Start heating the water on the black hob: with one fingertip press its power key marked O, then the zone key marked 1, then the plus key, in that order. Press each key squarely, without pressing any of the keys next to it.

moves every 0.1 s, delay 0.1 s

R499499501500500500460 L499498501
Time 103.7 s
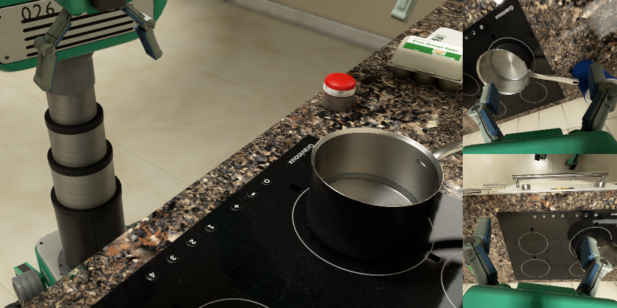C537 R465577394500600500580500560116e382506410 L572573438500600500580500560116e517509503

R504501504500499500460
R512504509500498499460
R522509516501498499500
R530514521502497499500 L499499501
R537519524502496498460
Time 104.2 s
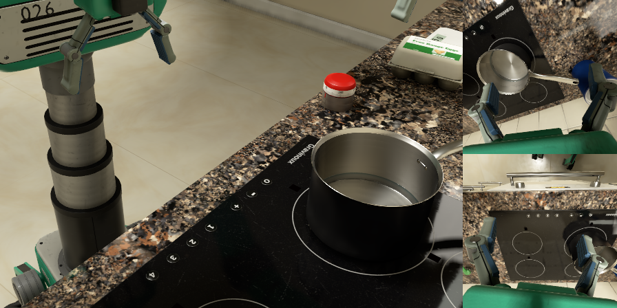C537 R471580398500600501578499562097e387506411 L572573438500600500580500560116e517509503

R540522526501495498460e539516501
R540525528501495498460
R540527528502495497460
R539529526502495497470
R537531525502495497500
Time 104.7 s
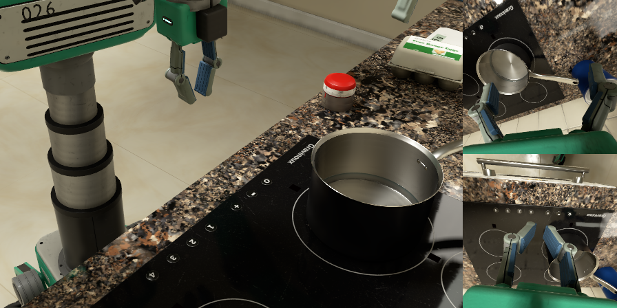C537 R493593411503600504573495569010e407514413 L572573438500600500580500560116e517509503

R535534524502495497500
R533537523502495497500
R531540521502495497500e535534503
R528543519501495497500e533537502
R523543516501495498500
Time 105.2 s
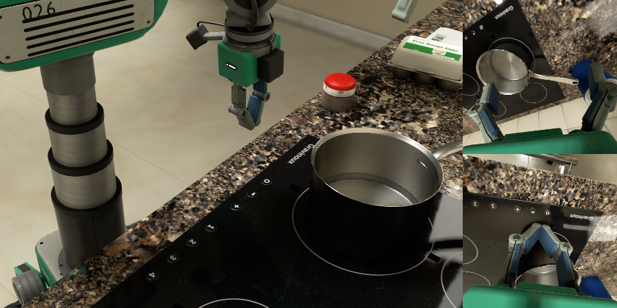C537 R511612423506600508566490575000e426527416 L572573439500600500580500560116e517509503

R518542512501496498500
R512535508
R506527505
R502516502
hold
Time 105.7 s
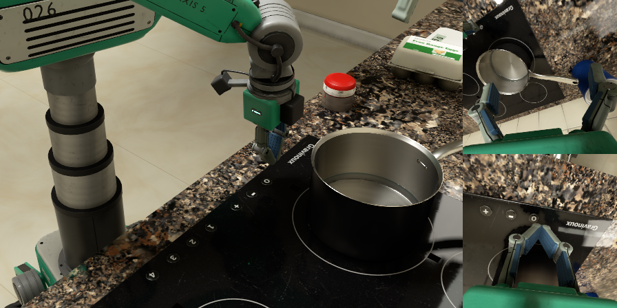C537 R519631428507599509562488577000e437542418 L572573438500600500580500560116e517509503

hold
R498498499
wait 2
R498498500
R497497500
hold
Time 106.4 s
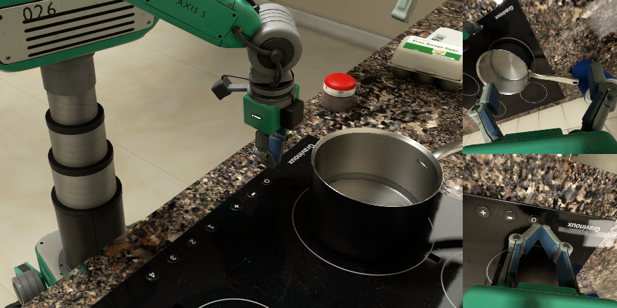C537 R519632428507599509562488577000e438542418 L572573438500600500580500560116e517509503

hold
hold
R498506501e503511493
R499513500e504517490
R499518500e505518493
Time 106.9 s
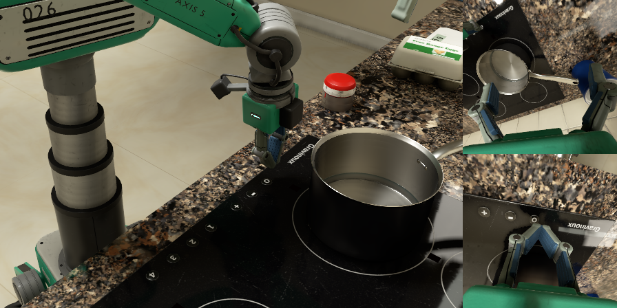C537 R519633428507599509562488577000e437543417 L572573439500600500580500560116e517509503

R499517500e506516497
R498514501
R498509500
R498504500
hold
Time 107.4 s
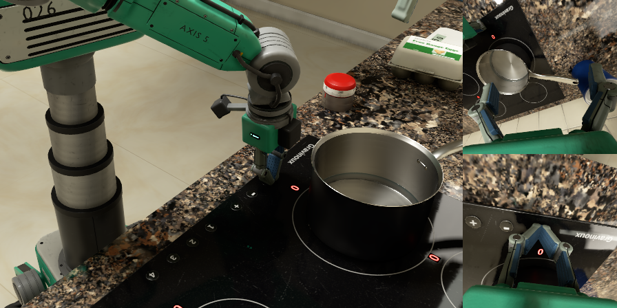C537 R519641428507599509562488577000e439548415 L572573439500600500580500560116e517509503

hold
R498494499
R496486496
R489481487 L498498500
R479483477
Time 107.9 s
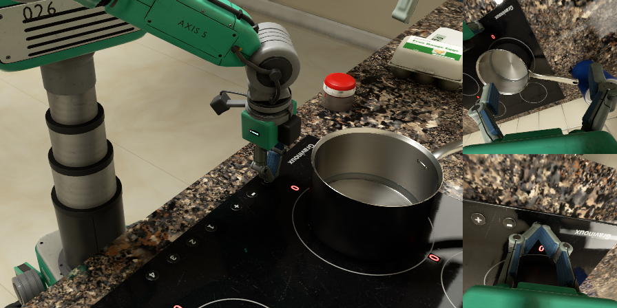C537 R519638426507599509562488577000e438547414 L573573438500600500580500560116e517509503

R472488467
R469493462
R468498461e476497471
R469502462
R473505467
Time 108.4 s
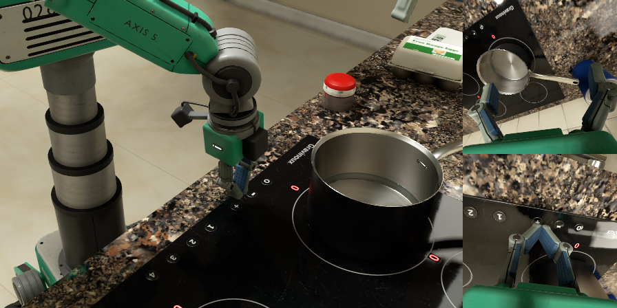C537 R504634409508599509562488577000e426539403 L572573438500600500580500560116e517509503

R479507475
R488509487
R495510495
R499509500
R499508501
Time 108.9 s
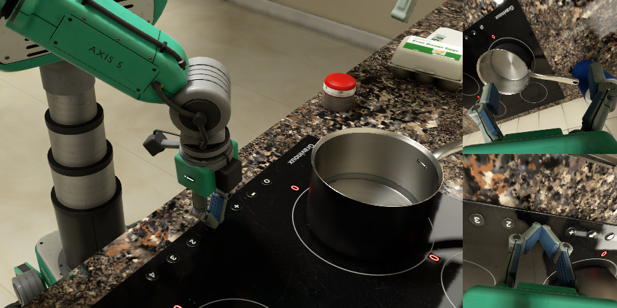C537 R497639400507599509562488577000e420540396 L572573438500600500580500560116e517509503

hold
R498501500
hold
hold
R499493501
R501486504
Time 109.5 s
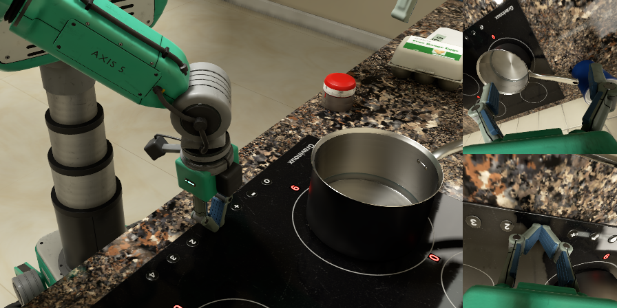C537 R497641400507599509562488577000e421541396 L572573439500600500580500560116e517509503

R509483514
R516487524
R520495528e518508514
R518503525
R510509515
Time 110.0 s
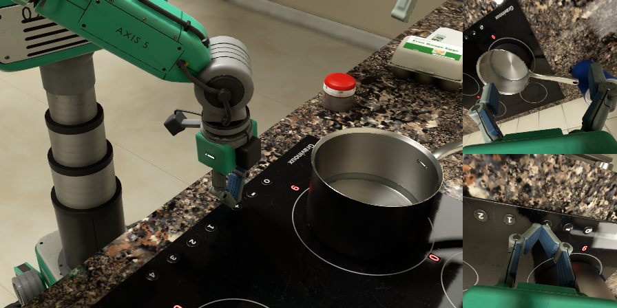C537 R504636409507599509562489577000e425540402 L572573439500600500580500560116e517509503

R503509506
R498509501
R498507500
R498504500
hold
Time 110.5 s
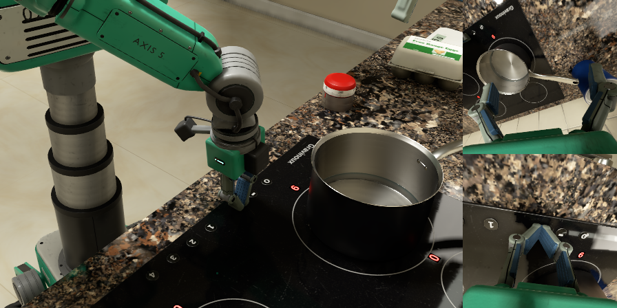C537 R507641412507599509562488577000e429543404 L572573438500600500580500560116e517509503

hold
R498491501
R496479501500500500540
R492464503500500499540
R486456507500500500540
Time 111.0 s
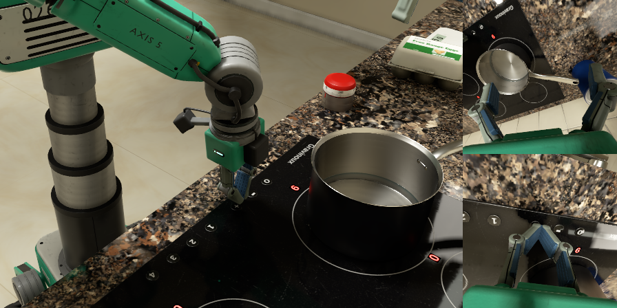C537 R506636412507599509562488577000e428541404 L572573438500600500580500560116e517509503

R479452511500500500540e477471500
R473453513500500500540
R469458514500500500540
R469465515501500500540
R474475513501500501540
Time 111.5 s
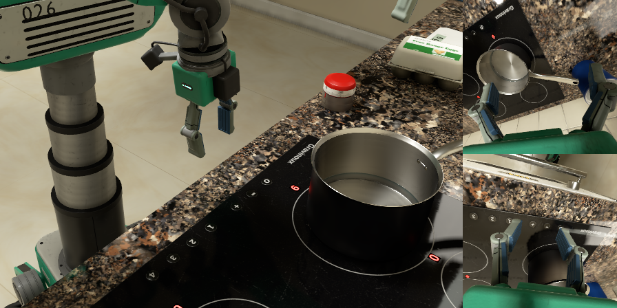C537 R494613418508599509562488577058e414524406 L572573438500600500580500560116e517509503

R480483510500500501540
R488491506500500501524
hold
hold
hold
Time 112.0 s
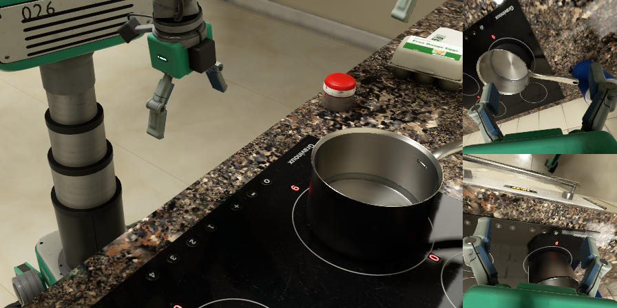C537 R488607422508599509563488577115e407517408 L572573438500600500580500560116e517509503

hold
hold
hold
hold
hold
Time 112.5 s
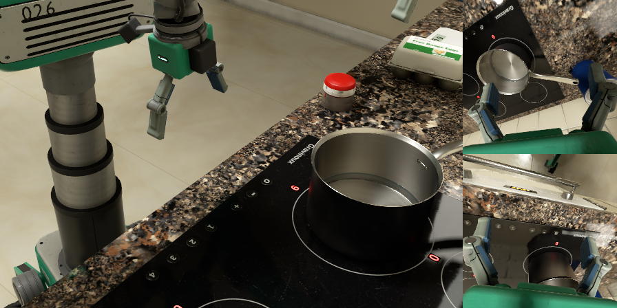C537 R488608422507599509563488577116e407517408 L572573438500600500580500560116e517509503

hold
hold
hold
hold
hold
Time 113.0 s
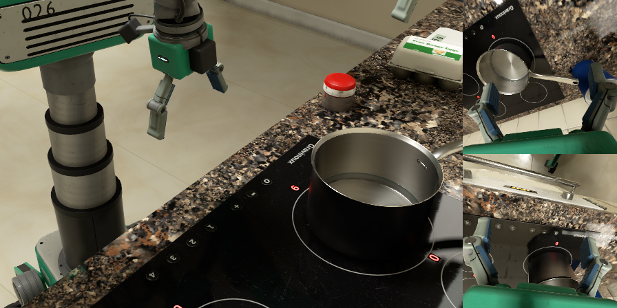C537 R488608422507599509563488577116e407517408 L572573438500600500580500560116e517509503

done
